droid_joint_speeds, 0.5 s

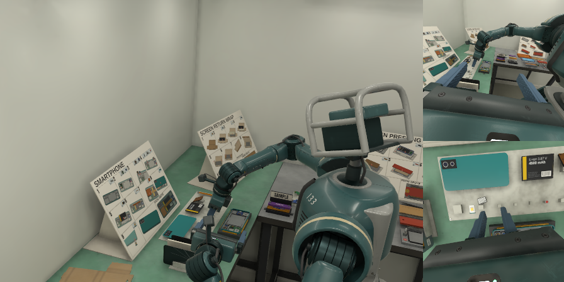R joints 84 55 -96 109 -114 73 50, 498 -249 63, 32 -4 -95, 13 -99 9, 32. L joints 12 31 4 128 -69 76 -47, 346 109 254, 5 -99 -10, -99 -4 -10, 110. Torso joints 376. Base. Camera 67 1150 936, 28 -89 -36, -95 -32 6

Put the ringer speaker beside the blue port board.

[-0.12, -0.18, 0.04, -0.31, 0.07, -0.25, -0.24, 0.71, 0.00, 0.00, 0.00, 0.00, 0.00, 0.00, 0.00, 0.00, 0.001, 0.000, 0.000, 0.000]
